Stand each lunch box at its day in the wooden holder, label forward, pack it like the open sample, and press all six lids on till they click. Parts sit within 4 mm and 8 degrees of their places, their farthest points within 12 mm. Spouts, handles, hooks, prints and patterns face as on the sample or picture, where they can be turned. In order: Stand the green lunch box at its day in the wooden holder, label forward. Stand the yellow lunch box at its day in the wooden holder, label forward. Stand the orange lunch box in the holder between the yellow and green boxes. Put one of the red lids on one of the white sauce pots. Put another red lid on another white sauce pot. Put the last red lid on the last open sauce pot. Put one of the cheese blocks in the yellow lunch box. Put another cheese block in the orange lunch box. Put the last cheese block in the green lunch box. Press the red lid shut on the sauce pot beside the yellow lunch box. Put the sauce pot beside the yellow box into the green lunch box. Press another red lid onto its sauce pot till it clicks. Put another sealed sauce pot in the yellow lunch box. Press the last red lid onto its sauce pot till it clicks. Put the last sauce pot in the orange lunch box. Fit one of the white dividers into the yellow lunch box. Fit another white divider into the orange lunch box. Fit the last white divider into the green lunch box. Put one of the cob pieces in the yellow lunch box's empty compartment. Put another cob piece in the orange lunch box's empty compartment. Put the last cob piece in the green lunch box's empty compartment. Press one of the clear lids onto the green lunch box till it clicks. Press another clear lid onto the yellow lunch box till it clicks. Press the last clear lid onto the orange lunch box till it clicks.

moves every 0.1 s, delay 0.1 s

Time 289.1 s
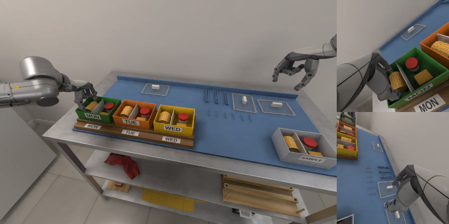C542 R605567364500600500443500582036t513515634i516587636m507547580r489543571e647522261 L413601375500600499478500402036t512487634i516416636m507452568r489453560e354537279 E500542

Lt500499500m500501506r500502506
Lt500498500i500498500m500500506
Li500498500m500500504r500501503
hold
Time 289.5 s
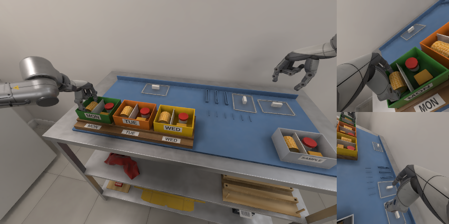C542 R605567364501600500443500582036t513515634i516587636m507547580r489543571e647522261 L413601375500600499478500402037t512486634i516414636m507452574r489455566e354537279 E500542

Li500497500
hold
L500496499
L500490499
L500482499
L500474499m500500502r500501502
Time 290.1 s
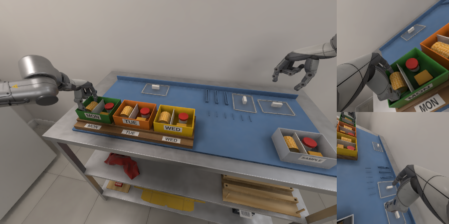C542 R605567364501600500443500582036t513515634i516587636m507547580r489543571e647522261 L413599375500600500478500402037t513486634i516412636m507453575r489456566e354536279 E500542

L499472499t500499500i500501500m500500503r500501503
L500476499m500500504r500501503
L500484499r500500503
L500492499
